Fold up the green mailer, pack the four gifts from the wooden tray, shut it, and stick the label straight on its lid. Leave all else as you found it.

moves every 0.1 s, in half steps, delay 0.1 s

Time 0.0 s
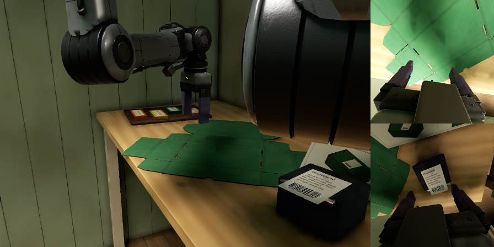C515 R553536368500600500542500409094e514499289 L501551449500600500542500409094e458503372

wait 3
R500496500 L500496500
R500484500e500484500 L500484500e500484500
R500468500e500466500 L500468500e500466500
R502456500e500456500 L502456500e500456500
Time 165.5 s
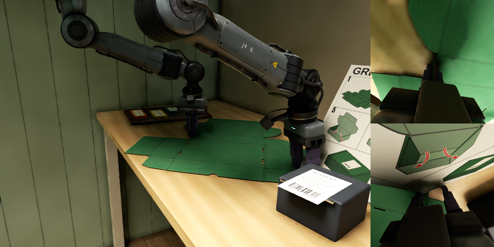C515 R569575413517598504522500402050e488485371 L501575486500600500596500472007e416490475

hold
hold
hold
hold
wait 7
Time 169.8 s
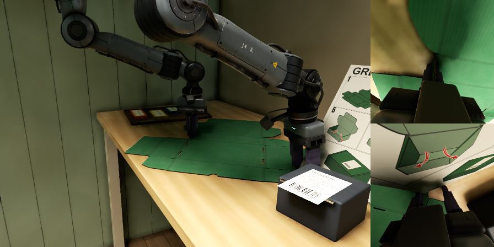C515 R569575413517598504522500402050e488485371 L501576486500600500596500472007e416490475

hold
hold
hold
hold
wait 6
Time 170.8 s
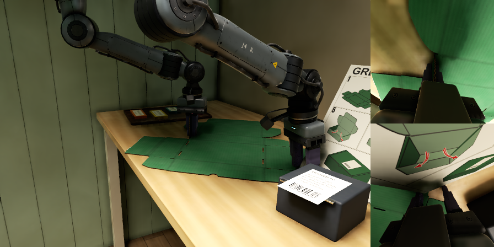C515 R569575413517598504522500402050e488485371 L501576486500600500596500472007e416490475

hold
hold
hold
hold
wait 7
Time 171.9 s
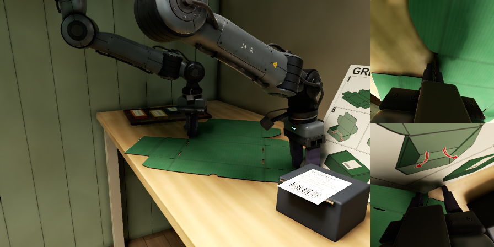C515 R569575413517598504522500402050e488485371 L501576486500600500596500472007e416490475

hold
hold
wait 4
R500500498 L500500502
L500500504
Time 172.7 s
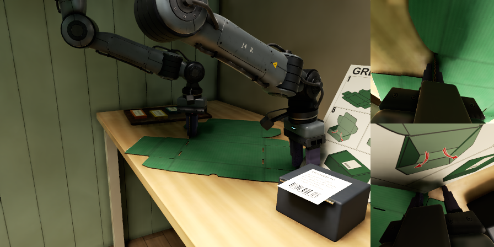C515 R569575413517598504522500402050e488485371 L501576486500600500596500472007e416490475

L502500504
L500500504
hold
hold
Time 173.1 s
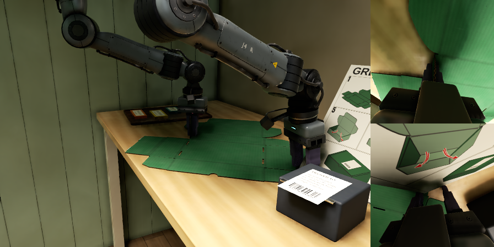C515 R569575413517598504522500403050e488485371 L501576487500600500596500471007e417490475

L498500502
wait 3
R502502498
hold
hold
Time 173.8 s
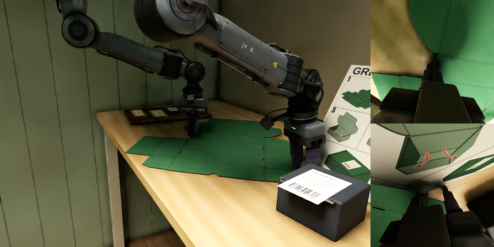C515 R570575413517599504522500403051e488485371 L501576487500600500596500471007e417490475

hold
hold
hold
R500500498
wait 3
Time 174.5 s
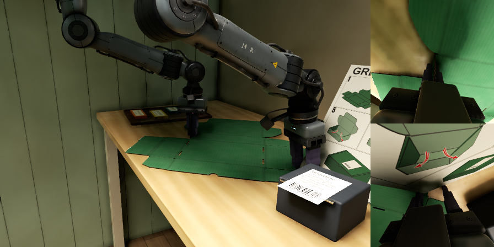C515 R569575413517598504522500403051e488485371 L501576487500600500596500471007e417490475

hold
hold
hold
hold
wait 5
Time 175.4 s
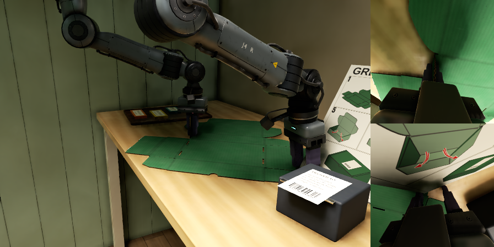C515 R569575413517599504522500403051e488485371 L501576487500600500596500471007e417490475

hold
hold
hold
hold
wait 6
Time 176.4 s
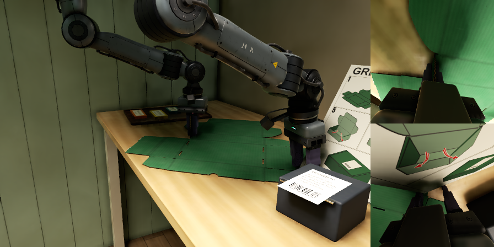C515 R570575413517598504522500403050e488485371 L501576487500600500596500471007e417490475

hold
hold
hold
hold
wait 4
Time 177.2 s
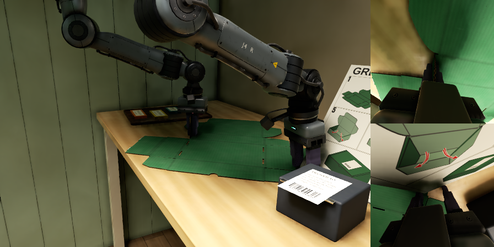C515 R570575413517598504522500403050e488485371 L501576487500600500596500471007e417490475

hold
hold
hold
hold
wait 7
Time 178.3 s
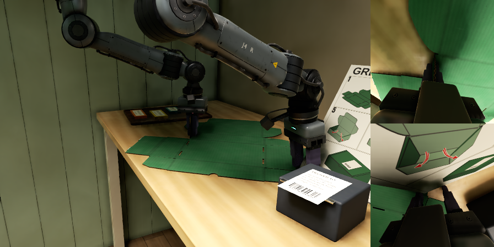C515 R570575413517598504522500403050e488485371 L501576487500600500596500472007e417490475

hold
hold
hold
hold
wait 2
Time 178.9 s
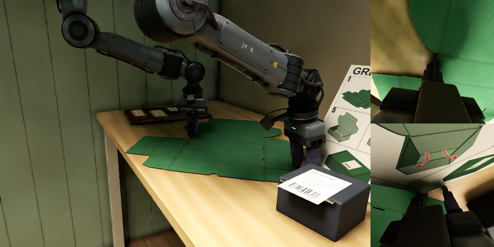C515 R570575413517598504522500402050e488485371 L501576487500600500596500471007e417490475

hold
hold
L498500502
hold
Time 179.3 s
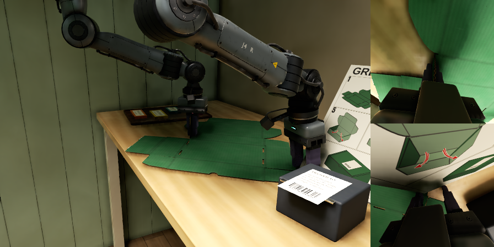C515 R569575413517599504522500402050e488485371 L501576487500600500596500471006e417490475

hold
hold
hold
hold
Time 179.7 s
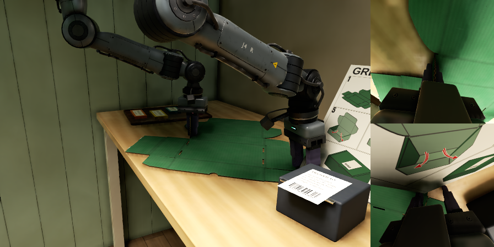C515 R569575413517599504522500402050e488485371 L502576487500600500596500471006e417490475

hold
hold
hold
hold
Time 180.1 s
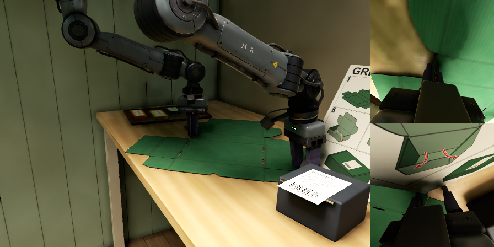C515 R570575413517599504522500402051e488485371 L502575487500600500596500471007e417490475

hold
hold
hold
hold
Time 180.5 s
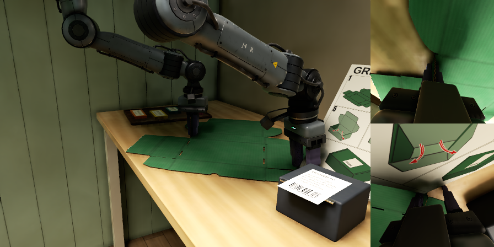C515 R569575413517599503522500402050e488485371 L502575487501600500596499472007e417490475

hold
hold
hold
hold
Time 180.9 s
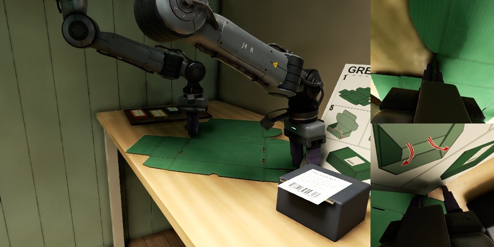C515 R570575413517599504522500403050e488485371 L502575487500600500596500471007e417490475

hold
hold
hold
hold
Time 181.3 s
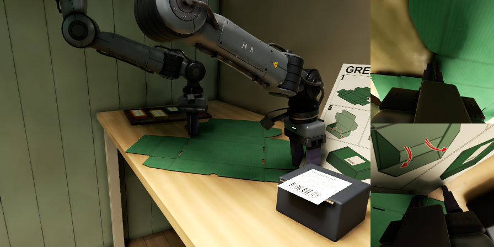C515 R570575413517598504522500402050e488485371 L502575487500600500596500471006e417490475

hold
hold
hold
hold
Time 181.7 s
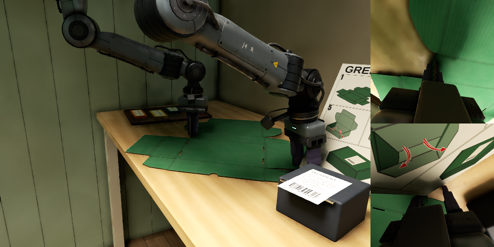C515 R570575413517598504522500402050e488485371 L502575487500600500596500471007e417490475

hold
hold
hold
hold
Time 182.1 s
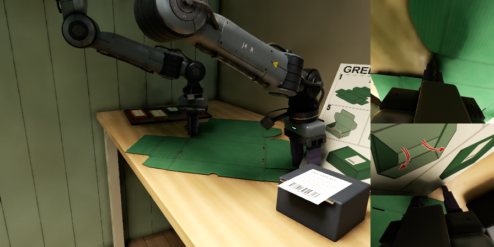C515 R570575413517598504522500403050e488485371 L502575487500600500596500471007e417490475

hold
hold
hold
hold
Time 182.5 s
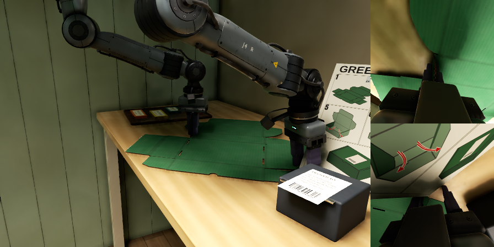C515 R570575413517598504522500403050e488485371 L502575487500600500596500471007e417490475

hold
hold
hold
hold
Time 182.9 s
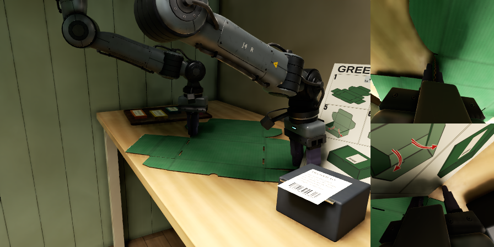C515 R570575413517599504522500403050e488485371 L502575487500600500596500471006e417490475

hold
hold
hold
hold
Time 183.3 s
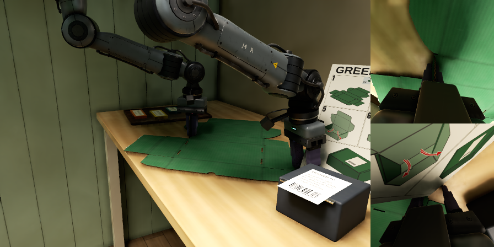C515 R570575413517598504522500402050e488485371 L501576487500600500596500471006e417490475

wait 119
L500500500
L502500502
R500500498
L502500502
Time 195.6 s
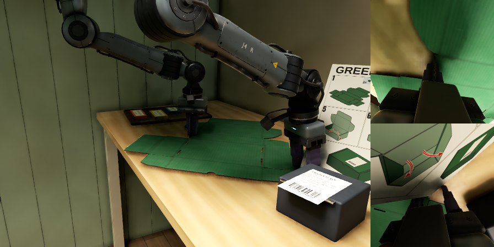C515 R570575413517598504522500402050e488485371 L501576487500600500596500470006e417490475

hold
hold
L500498500
hold
hold
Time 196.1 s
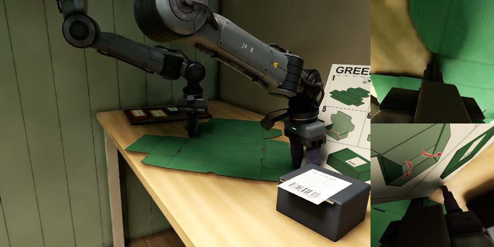C515 R570575413517598504522500402050e488485371 L502576488500600500596500470006e417490475

hold
hold
hold
L500500500
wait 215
R482476498
R466452495 L500498500
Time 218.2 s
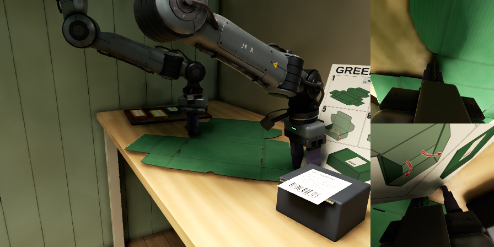C515 R568573413517598504522500402050e485486369 L502576488500600500595500470006e417490475

R463444489 L498486500
R471440483500500500460 L500472500
R478440478500500500460 L502466502
R479444470500500500460 L500466502
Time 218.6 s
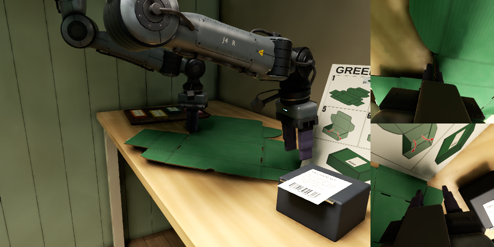C515 R562560409517598504522500402050e475489364 L502570488500600500595500470006e416490475

R481446462 L500466502
R484452460 L500466502
R492470475500500502462 L502466502
L502468502
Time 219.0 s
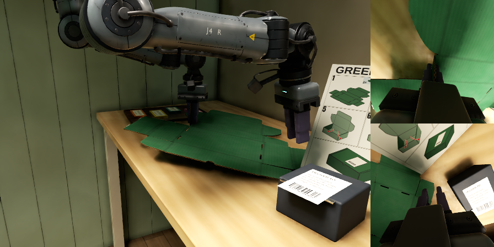C515 R558550402517598504522500403009e467490362 L502563488500600500596500471006e414490476

R502500500 L502480502
hold
hold
hold
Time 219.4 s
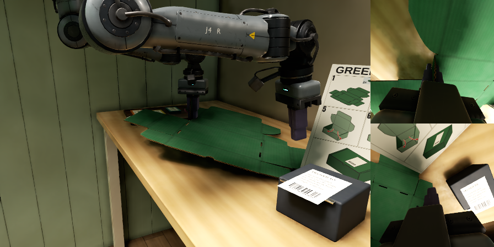C515 R558550402517599504522500402000e467490362 L502561489500600500596500470006e413490476

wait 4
L502500498
hold
hold
hold
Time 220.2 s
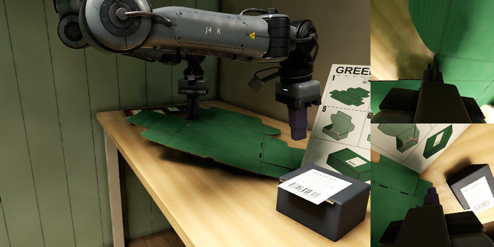C515 R558550402517599504522500402000e467490362 L502561488500600500596500470006e414490476

L485498507
L469498513
L458500516
L458500516
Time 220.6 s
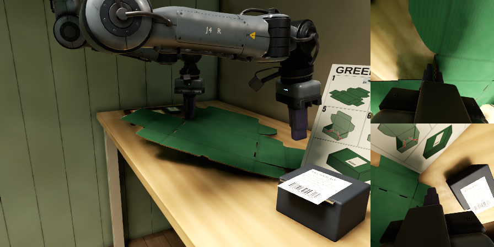C515 R558551402517599504522500402000e467490362 L496560491500600500595500470006e408490475

L460500516
L460500518
L458500516
L457500510
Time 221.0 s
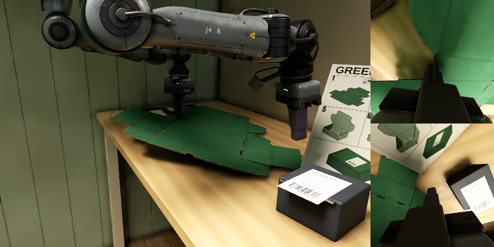C515 R558550402517599504522500402000e467490362 L488560495500600500595500470006e400490474

L459500492500502500500
L464500477500504500500
L469500461500506500500
R498500504500498500500 L476502452500512500500
